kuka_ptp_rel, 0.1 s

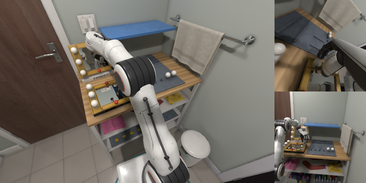R joints -13 30 70 -71 111 73, 682 6 93, 0 0 -100, -5 -100 0, 46, tips 21 32 176, 34 100 178, 9 100 178, -14 57 92, -31 57 81. Torso joints 335. Base. Head -20 45. Camera 19 129 584, 67 -24 -71, -34 -94 0

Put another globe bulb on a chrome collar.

PTP_REL {A1 0.23, A2 -1.37, A3 0.82, A4 0.37, A5 -1.20, A6 -2.17}
GRIP(46.6)
SET_ring({ring_x 0.3, ring_y -0.6, ring_z 2.0})
SET_little({little_x -0.3, little_y 0.1, little_z 1.4})
